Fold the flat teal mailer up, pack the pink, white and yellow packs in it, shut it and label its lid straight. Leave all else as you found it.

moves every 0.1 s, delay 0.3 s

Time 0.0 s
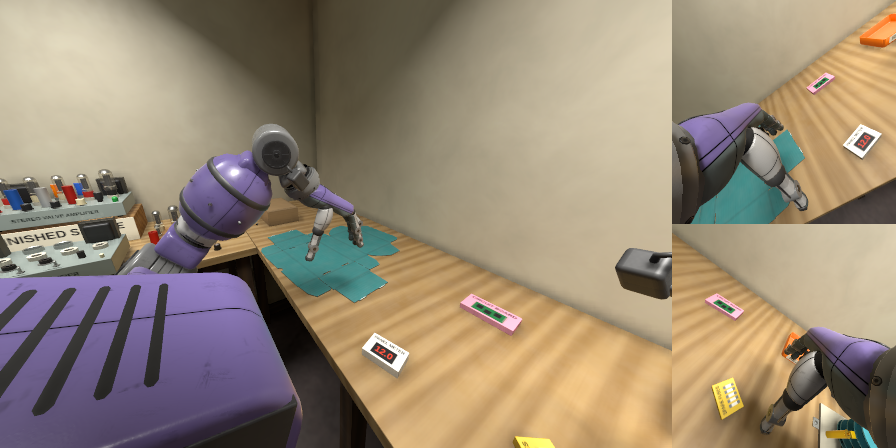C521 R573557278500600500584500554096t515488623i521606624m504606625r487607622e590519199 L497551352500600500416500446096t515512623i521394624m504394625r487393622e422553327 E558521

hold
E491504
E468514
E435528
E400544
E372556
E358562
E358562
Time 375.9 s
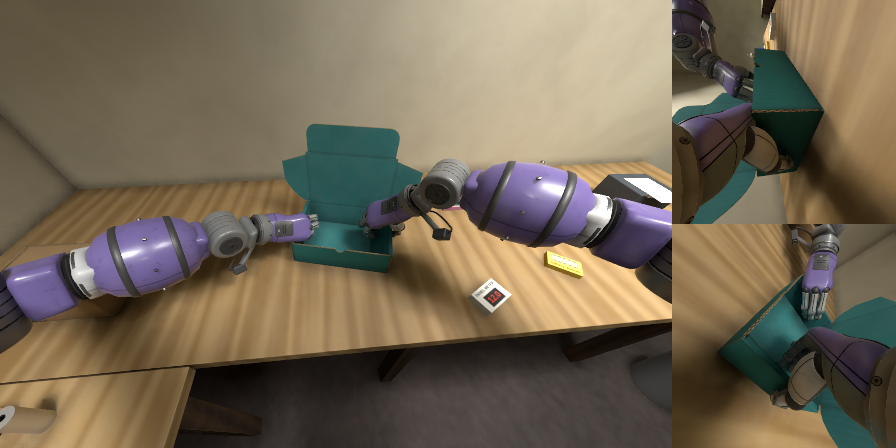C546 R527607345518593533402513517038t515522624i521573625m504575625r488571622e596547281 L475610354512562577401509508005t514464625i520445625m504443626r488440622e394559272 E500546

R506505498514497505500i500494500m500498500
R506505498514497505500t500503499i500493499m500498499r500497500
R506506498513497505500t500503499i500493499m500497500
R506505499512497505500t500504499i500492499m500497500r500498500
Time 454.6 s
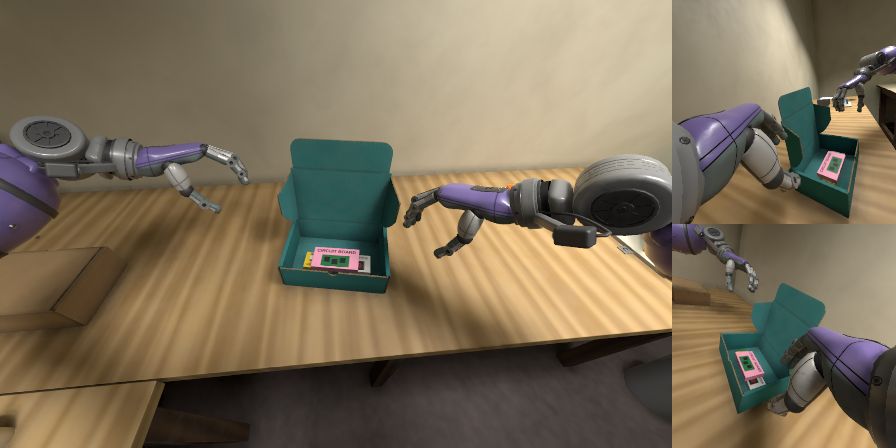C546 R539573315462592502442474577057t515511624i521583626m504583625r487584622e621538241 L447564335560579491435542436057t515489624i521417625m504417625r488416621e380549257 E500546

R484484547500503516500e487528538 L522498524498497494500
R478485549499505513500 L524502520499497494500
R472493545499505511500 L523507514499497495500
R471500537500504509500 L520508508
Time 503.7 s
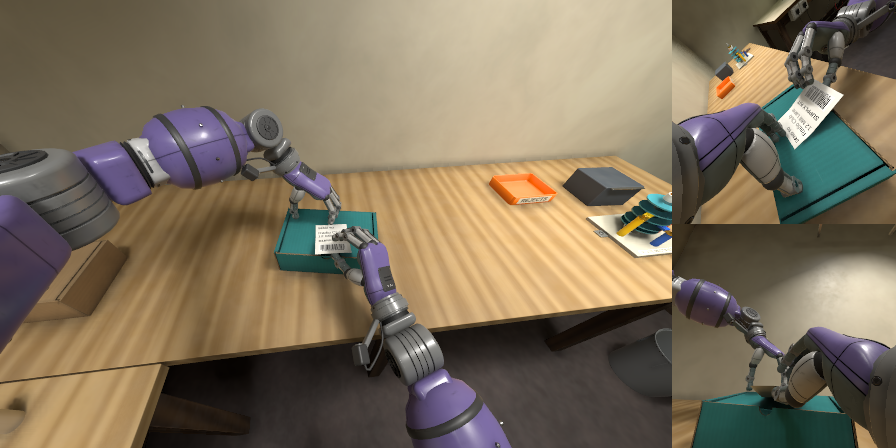C546 R499589320438533571518418554024t516526624i521565625m504564625r487566621e555605208 L483595349492600502401492508071t515496624i521409625m504411626r487410621e418538297 E500546

R552486496493500501500t499491499 Lm499496501
R553487501493500500500
R553488505492500500500t499500500
R551489506492500500500t499503501
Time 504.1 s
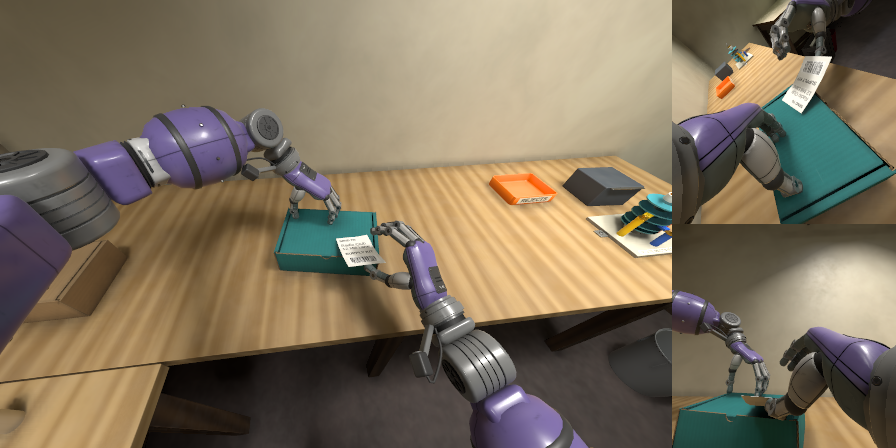C546 R518583315437539567519424562057t517506623i521579625m504579625r487579622e572599203 L483595349492600502401492508070t515496624i521410625m504411626r487410621e418538296 E500546

R542491506494501501500t499505501
R532493505496501501500t499506501
R519496504t499506501
Rt499505501
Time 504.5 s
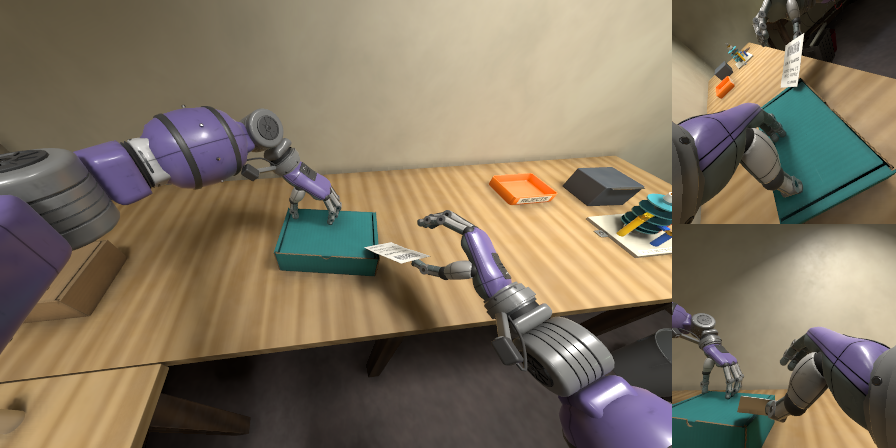C546 R541578316437546562519432571057t516507624i521579625m504579625r487580622e597583203 L483595349492600502401492508070t515496624i521410625m504411625r487410621e418538296 E500546

Rt499504500
hold
Lm500497502
Rt500501500
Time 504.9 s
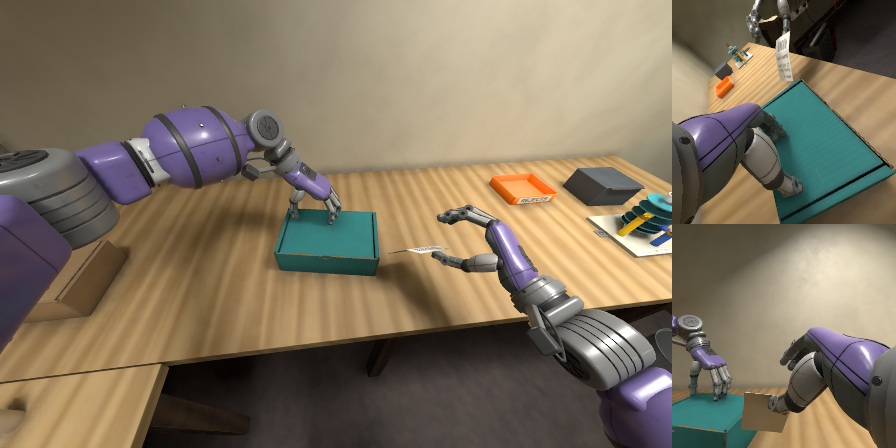C546 R546577317437547561520433572051t515513625i521579625m504579625r487580622e601579203 L483595349492600502401492508071t515496624i521410625m504410625r487410621e418538296 E500546

R500501501 Lm500497503
R500502502t501500500
hold
Rt501499500
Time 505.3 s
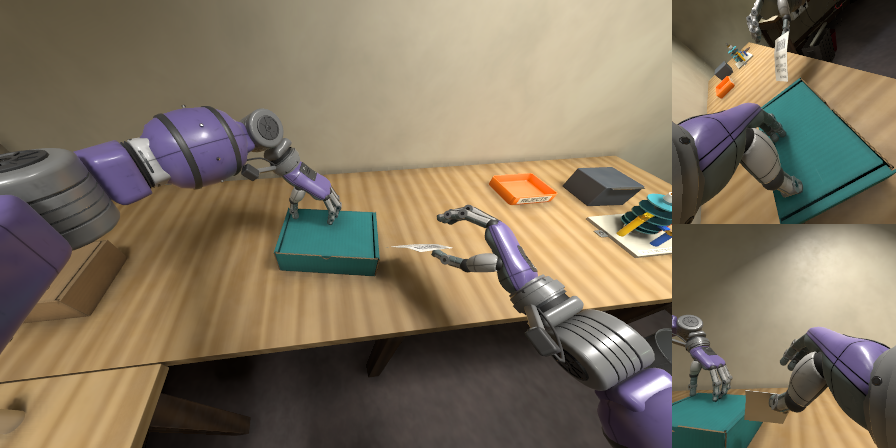C546 R546577317437547562520433572049t514515624i521579625m504579625r487580622e601579203 L483595349492600502401492508071t515496624i521410625m504411625r487410621e418538296 E500546

R500500501
Lm499496502
Rt500499500
hold
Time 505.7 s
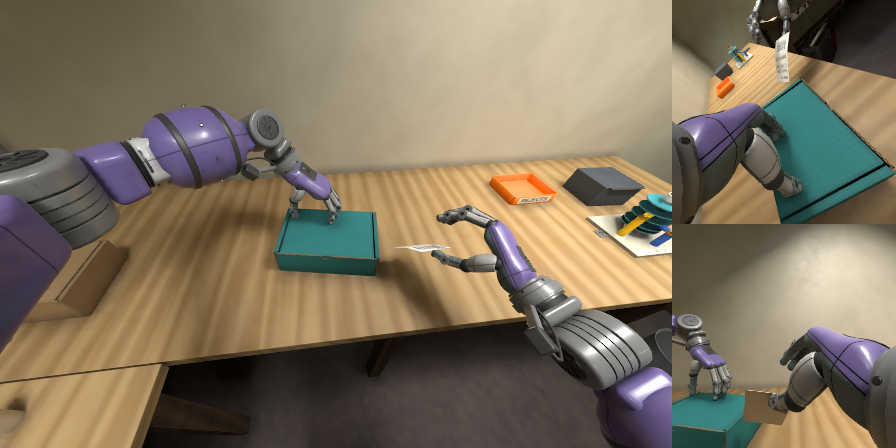C546 R546577317437547562520433572050t515515624i521579625m504579625r487580622e601579203 L483595349492600502401492508070t515496624i521410625m504411626r487410621e418538296 E500546

hold
Lm499496501
hold
hold
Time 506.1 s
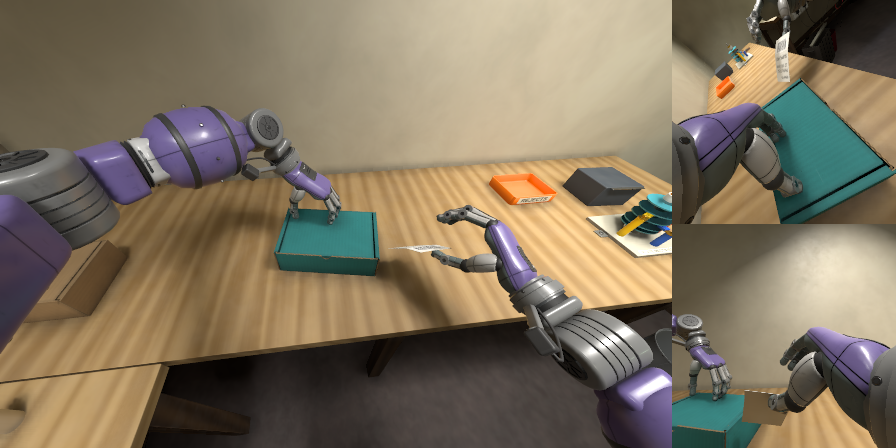C546 R546577317437547562520433572050t515514624i521579625m504579625r487580622e601579203 L483595349492600502401492508070t515496624i521410625m504411626r487410621e418538296 E500546

Re506494502
Rt500499501
R500501501e508492503 Lm500496502
R500501501499500500500e507493502
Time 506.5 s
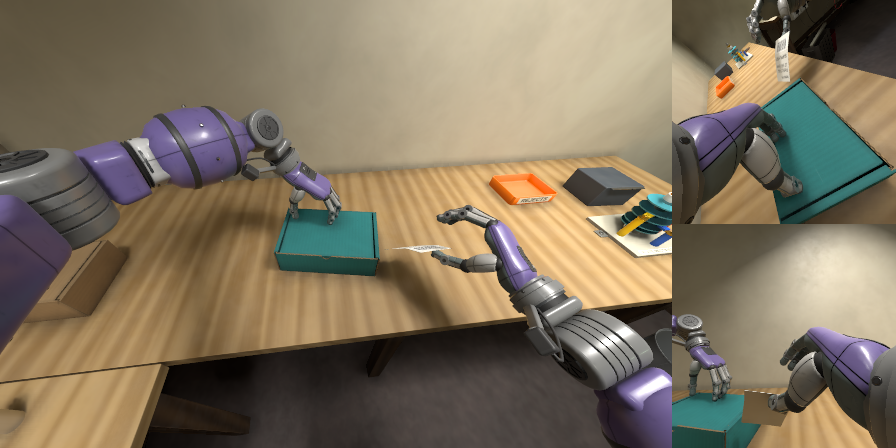C546 R546577317437547562520433572050t515514624i521579625m504579625r487580622e601579203 L483595349492600502401492508071t515496624i521410625m504410625r487410621e418538296 E500546

Re507493503
Re506493502 Le503498501
Rt500501499
Re506493503
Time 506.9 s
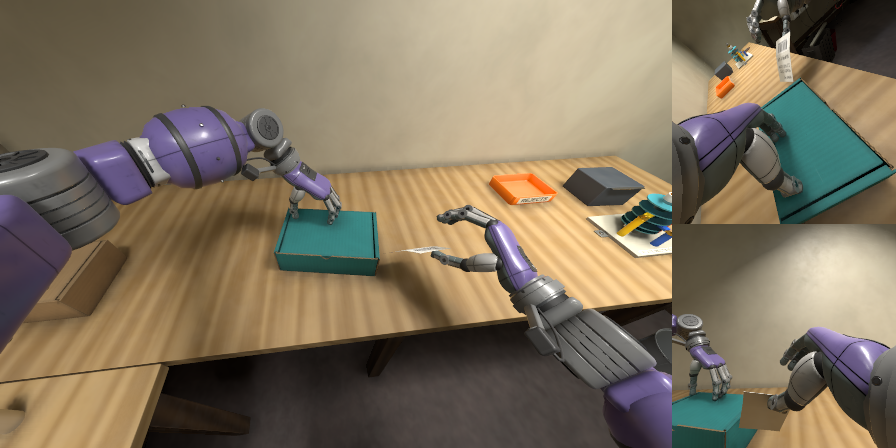C546 R546577317437547561520433572052t515513625i521579625m504579625r487580622e604576204 L483595349492600502401492508071t515496624i521410625m504410625r487410621e418538296 E500546

Re508491504
Re509489505
Rt499500500e509489505
R497501502501500500500t500503500i500497500m500497500r500497500e509490508 L498508500
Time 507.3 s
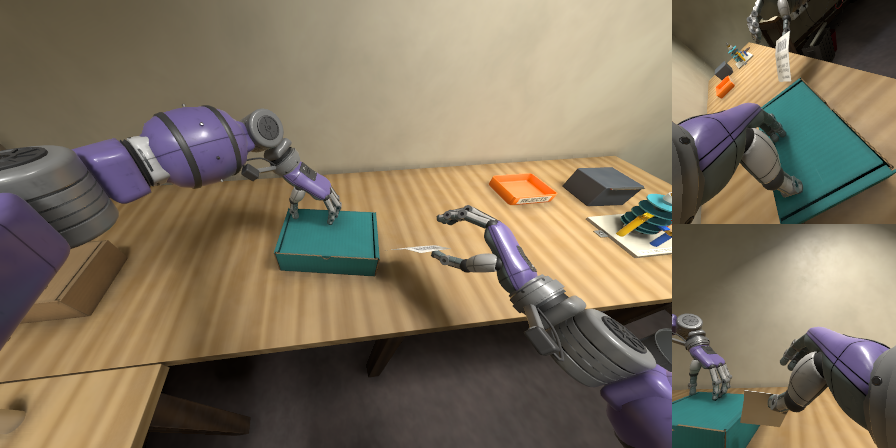C546 R546577317437548561520433572050t515514624i521579625m504579625r487580622e606574205 L483595349492600502401492508071t515496624i521410625m504410625r487410621e418537297 E500546

R487499506503502499500t500509500i500491500m500491500r500491500e503501515 L499503499499499503500
R476496511506504499500t500504500i500488500m500488500r500488500e496514522 L498497498m500497502
R469495513508506498500t500497500i500488500m500488500r500488500e487526526 L492488498
R467495513509507498500t500503500i500499500m500501500r500497500e480532525 L483480499
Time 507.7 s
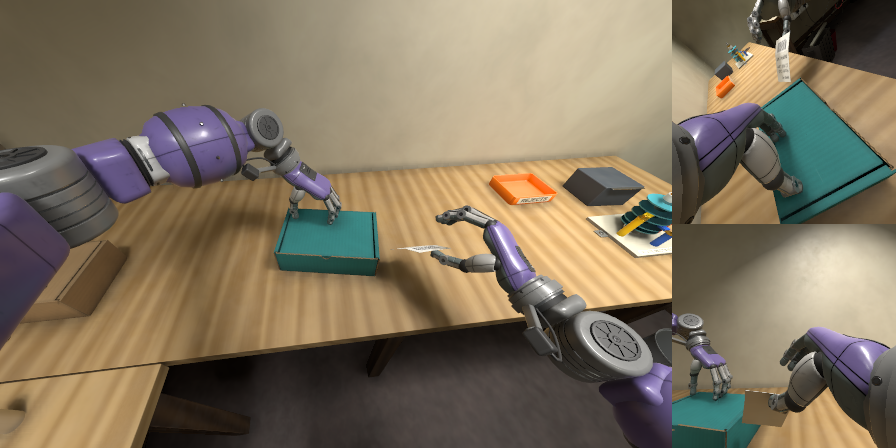C546 R545577317437547562520432571047t515515624i521578625m504577625r487578622e609569207 L483595349492600502401492508071t515496624i521410625m504410625r487410621e418537297 E500546

R466495512509506498500t501519496i499495498m500500498e473535523 L473478500m500502499
R466495512509506498500t503535489i499487495m500496497r500502500e467536521 L467484499m500503498
R465496513509506498500t504538484i499481493m500491496e462536520 L463489500
R466497512508506498500t503524489i500487495e459533518 L463492500
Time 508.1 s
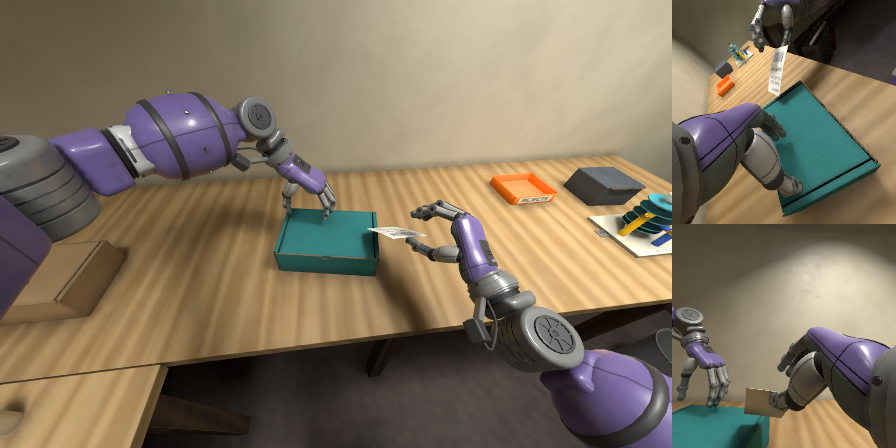C546 R533575323444541572524425561033t515520624i521567625m504568625r487567622e605578216 L478589348490599501401490507072t515496624i521410625m504408627r487410621e416534295 E500546

R465499511507507497500t502516493i500485494m500490498r500495500e456530516 L466494501
R464500510507508496500i500482493m501490499r500491500e452527514 L472495500
R463502509506509496500t501513494r500491500e450524512 L483497500
R464505508504510496500t500510496i497486495r500493500e450519509 L494500500
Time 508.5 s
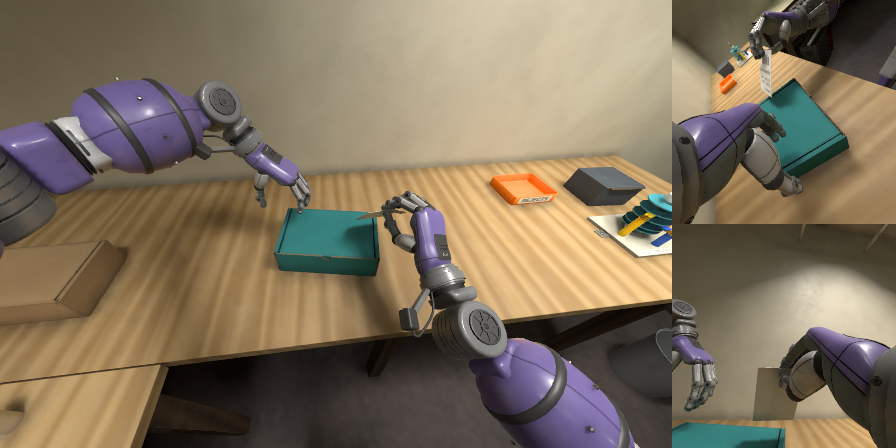C546 R520573328452533581526417549000t517550616i521558622m504561622r487568622e590592224 L464585348489599501401489508070t515496624i521410625m504411625r487410621e408532291 E500546

R463507507503511495500t497505499i495490497m500495499r500495500e449516508
R465507506503510495500t497498502i496494498m500498500e454511509
R471511504502509497500t497494503i498496499m500500501e468506511
R480512502501506498500t498492503i499498499m500501500e484502512
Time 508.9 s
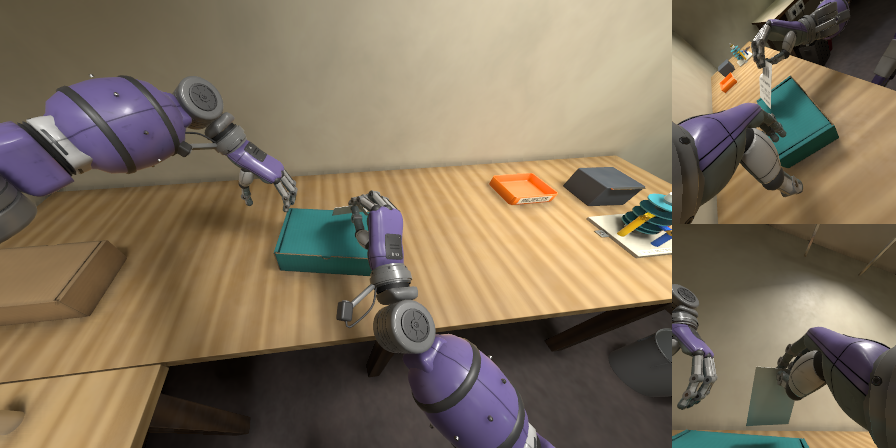C546 R505574332466529589527412539000t519549618i523556624m505557623r487557622e570603230 L458583348490599501401490507070t515496624i521410625m504411625r487410621e404531289 E500546

R490509501501503499500t499492503i499500500m500502500e494500508
R497504500500501500500t500493502i500503501m500501500e499500503
R500501500t500495502e500499500
Rt500496501i501503501m500501501
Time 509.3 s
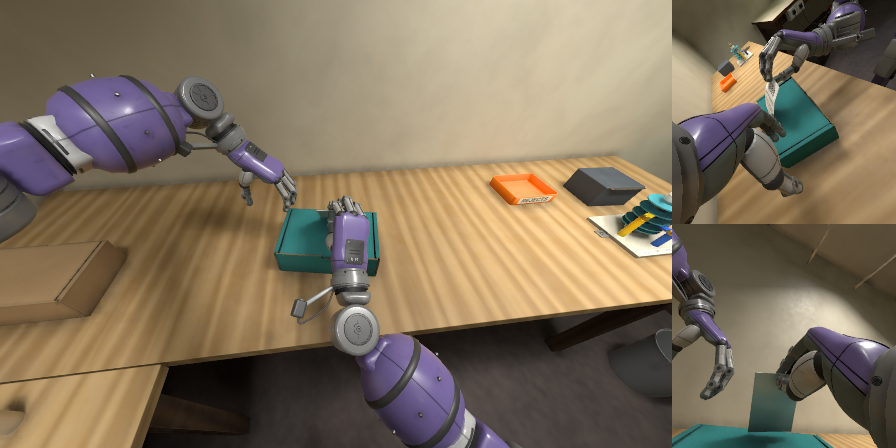C546 R495578334477528593527410534000t516541621i520554623m505558624r487555622e556606234 L458584348489599501401489508070t515496624i521410625m504411625r487410621e404531289 E500546

R500500501500499500500t500497501r500501500
R500496503502497500500t500496501i500504501m499503501r500504500
R500493506504495500500t499492501i500508501m499507500r500510500
R500493508505494500500t499491500i500510500m500509500
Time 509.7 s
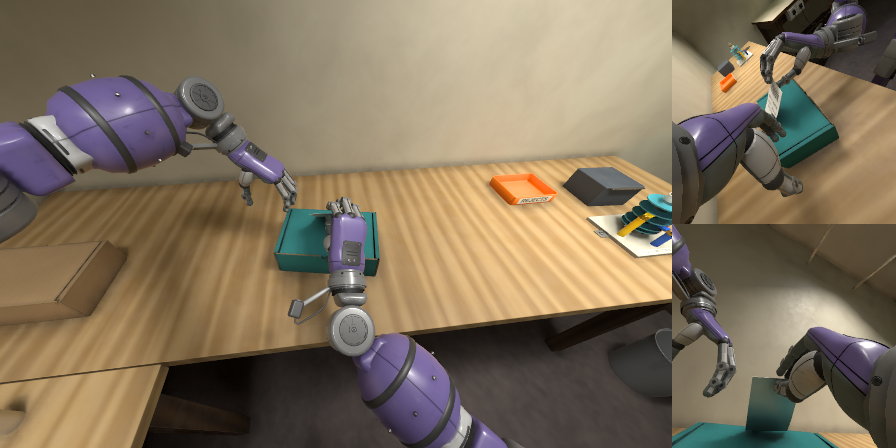C546 R494578334477528593527410533009t516535624i521558625m505560625r487555622e556606235 L458584348489599501401489508070t515496624i521410625m504411625r487410621e404531289 E500546

R500495509504495500500t500492500i500507500r500510500
R500500508500497500500t500495500
R500503505495499500500t500497500
R501506500492500500500t500498500
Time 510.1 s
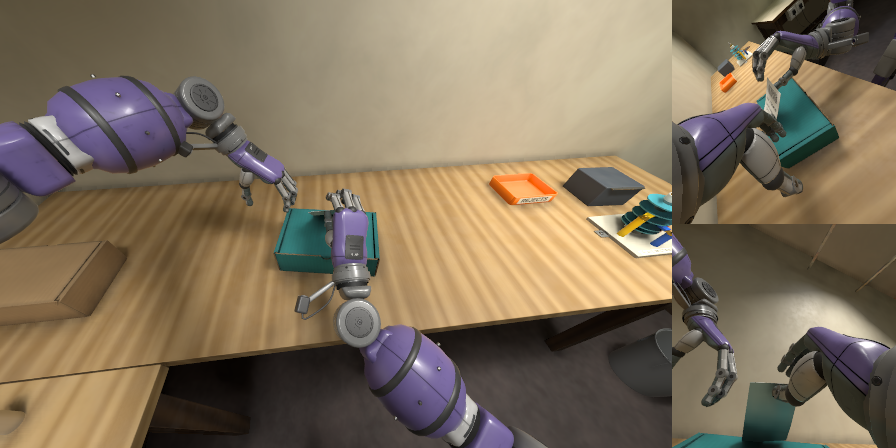C546 R494576336471523593525408530026t515526624i521567625m504568625r487565622e559605238 L458584348489599501401489508070t515496624i521410625m504411625r487410621e404531289 E500546

R501506496491500500500
R500508494490500500500
R499510493489500500500t500501500
R499513492489500499500
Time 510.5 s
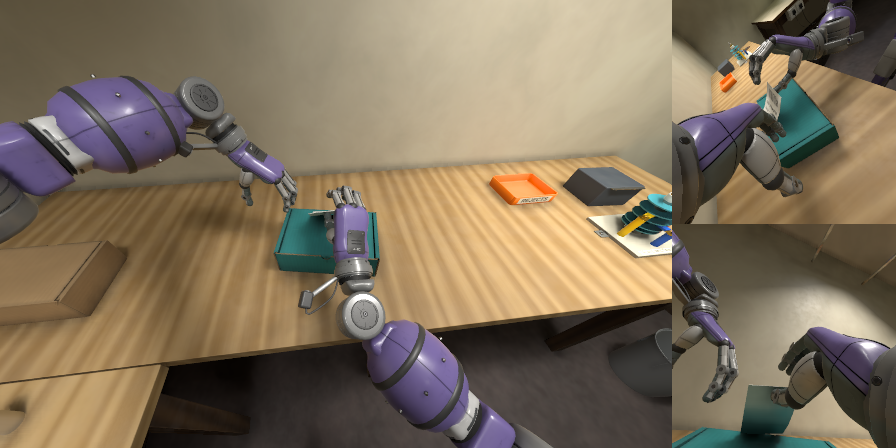C546 R494577338470529591525410537032t515523624i521569625m504569625r487570622e559604239 L458584348489599501401489508070t515496624i521410625m504411625r487410621e404531289 E500546

R499514492489500499500
R500515493488500500500
R500514494489500500500t501501501
R500508496493500500500
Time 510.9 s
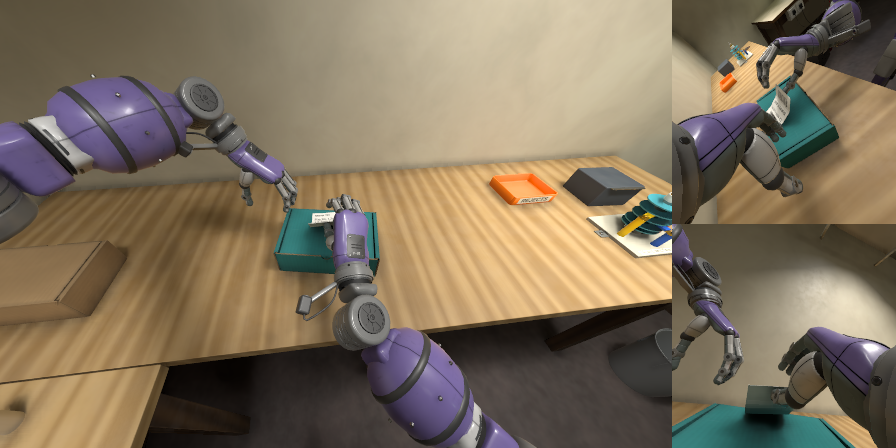C546 R494582335470543585524417550031t515523624i521569625m504569625r487570622e558605235 L458584348489599501401489508070t515496624i521410625m504411625r487410621e404531289 E500546

R499503499
R499500500499500500500
hold
R500500500
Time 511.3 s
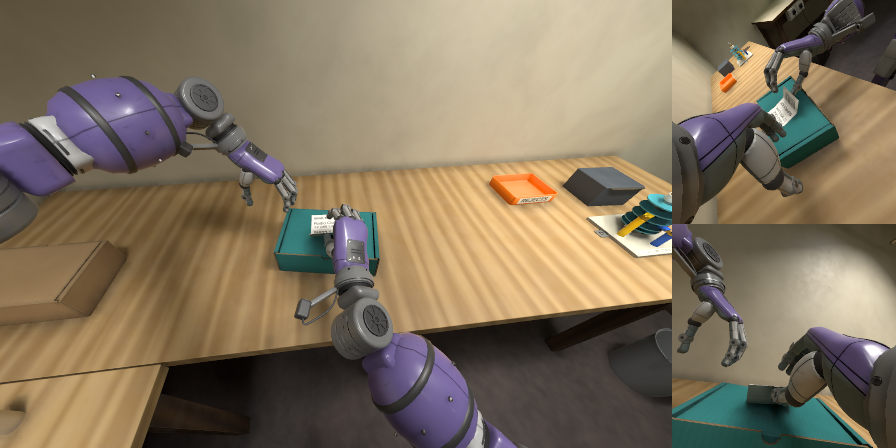C546 R494587332470553579524424560030t515524625i521569625m504569625r487570622e558605234 L458584348489599501401489508070t515496624i521410625m504411625r487410621e404531289 E500546

Rt500500499
hold
hold
R501499500
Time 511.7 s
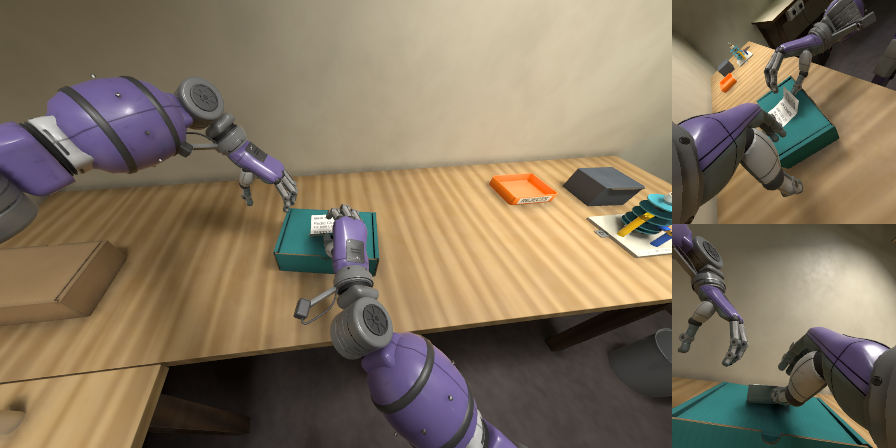C546 R494587332470553579524424561030t515525625i521569625m504569625r487570622e558605234 L458584348489599501401489508070t515496624i521410625m504411625r487410621e404531289 E500546

hold
hold
R500500500500501500500
R500500499501503500500e497501501
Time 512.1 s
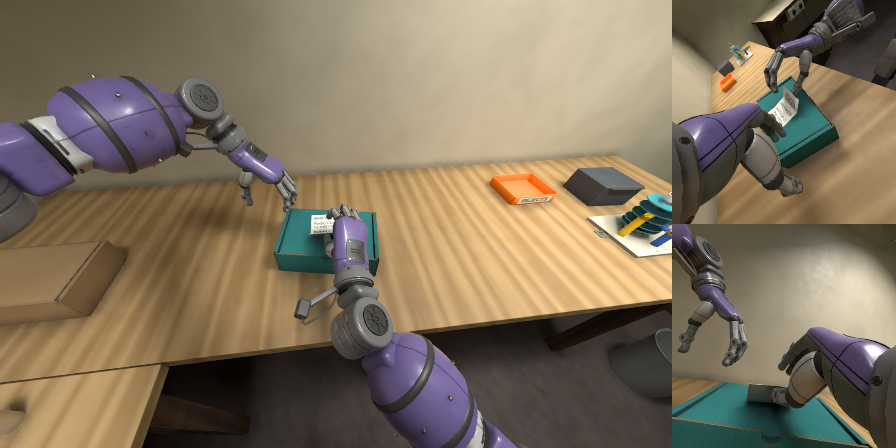C546 R494587332470553579524424561030t515524624i521569625m504569625r487570622e558605234 L458584348489599501401489508070t515496624i521410625m504411625r487410621e404531289 E500546

R501501499501506501500e495501501
R501502499501507501500e493501502
R501502499501507501500e492501501
R500503498501505501500
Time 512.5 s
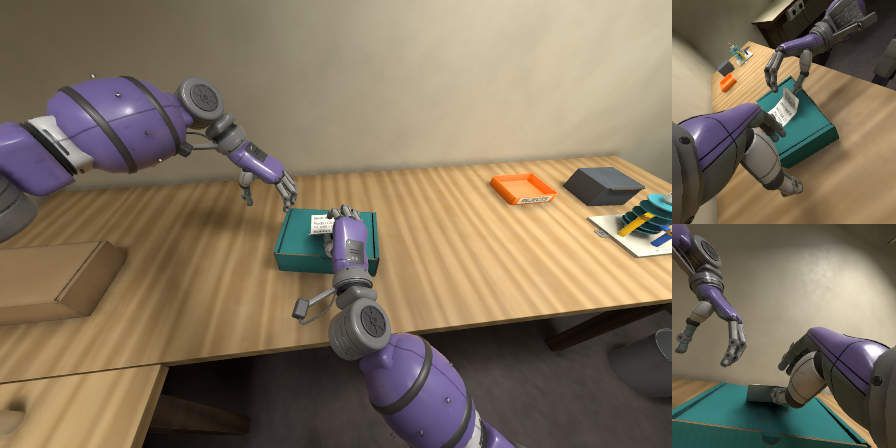C546 R494587332472553580526424559030t516524624i521569625m504569625r487570622e557605234 L458584348489599501401489508070t515496624i521410625m504411625r487410621e404531289 E500546

R500503498501503501500
R501504498502501500500t499500501
R501503499
R501502499501500500500
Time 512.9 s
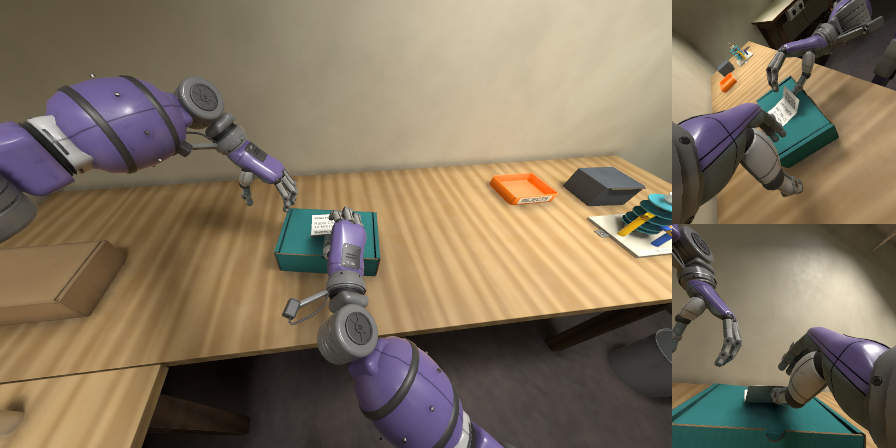C546 R495588332478551583532424556030t515524624i521569625m504569625r487570622e555606234 L458584348489599501401489508070t515496624i521410625m504411625r487410621e404531289 E500546

Rt499501500
hold
R500500500t499501499
hold
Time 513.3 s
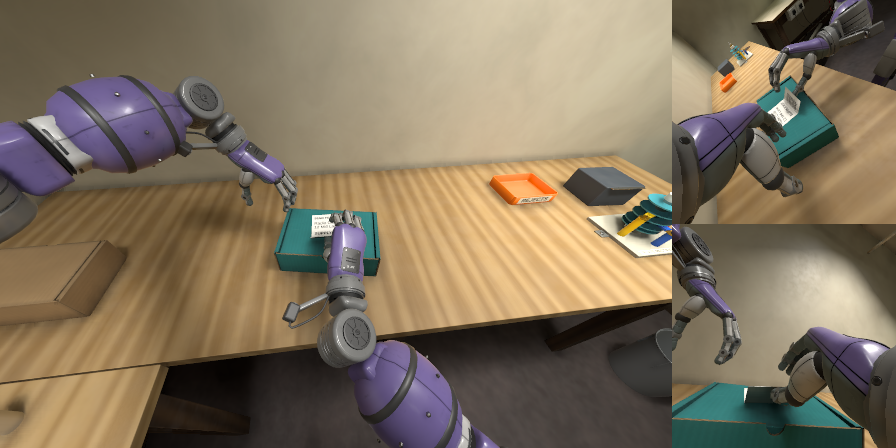C546 R495588331479550584533422554030t515524625i521569625m504569625r487570622e555606233 L458584348489599501401489508070t515496624i521410625m504411625r487410621e404531289 E500546

R499497501
R499494501
R497495501
R495498500
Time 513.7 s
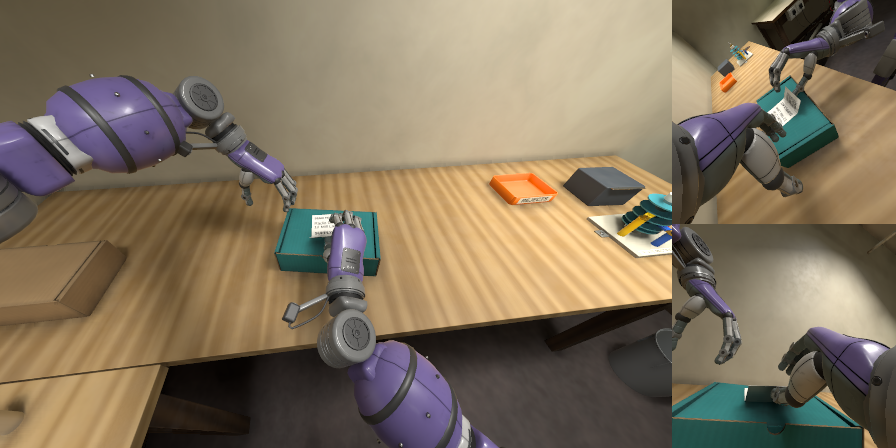C546 R495588331479550584533422554030t515524624i521569625m504569625r487570622e555606233 L458584348489599501401489508070t515496624i521410625m504411625r487410621e404531289 E500546

R494500500
R494500500
hold
Rt501499500
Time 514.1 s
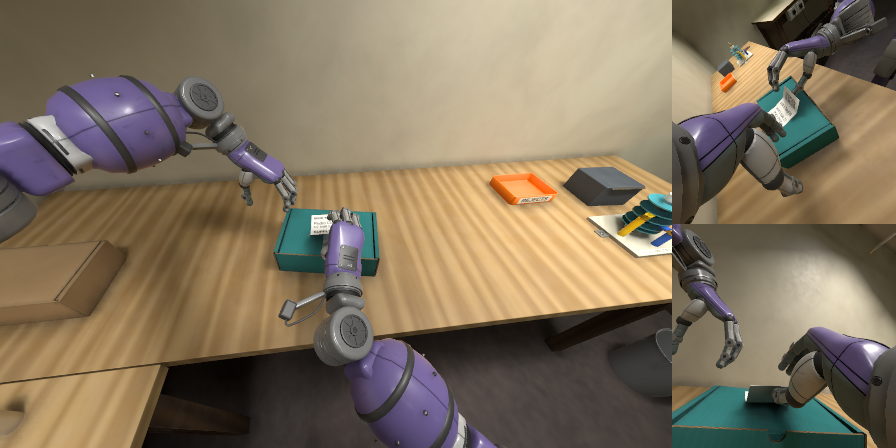C546 R493587331479550584533422554029t514525624i521569625m504569625r487570622e553606233 L458584348489599501401489508070t515496624i521410625m504411625r487410621e404531289 E500546

hold
Rt502499500
L501502500
L507511499
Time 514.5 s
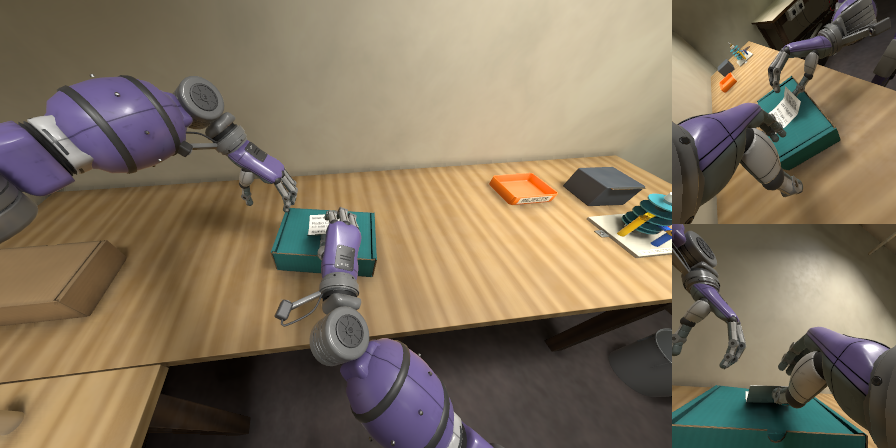C546 R492587331479550584533422554029t514525624i521569625m504569625r487570622e552606234 L458584348489599501401489508070t515496624i521410625m504411625r487410621e404531289 E500546

L512521497500501500500
Rt501499501 L513526496500502500500
L510523497
L505517498
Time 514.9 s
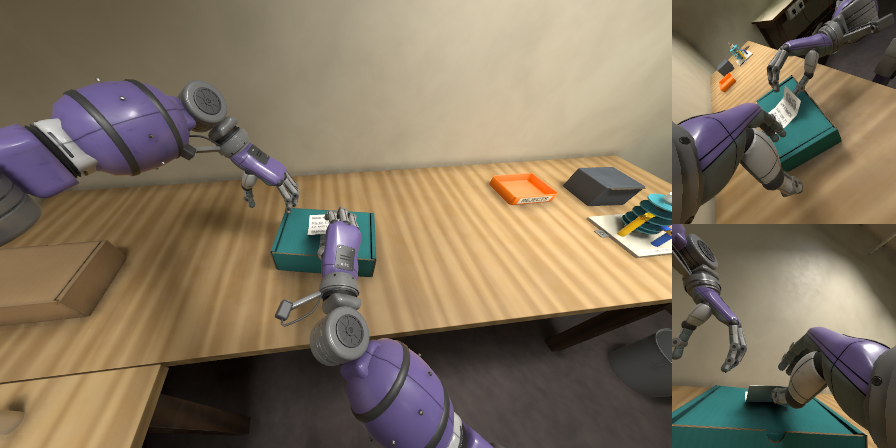C546 R492587331479550584533422554029t515525624i521569625m504569625r487570622e552606234 L460586348489599501401489508070t515496624i521410625m504411625r487410621e405532289 E500546

L501511499
L498507500
L497506500
R497501501500501500500
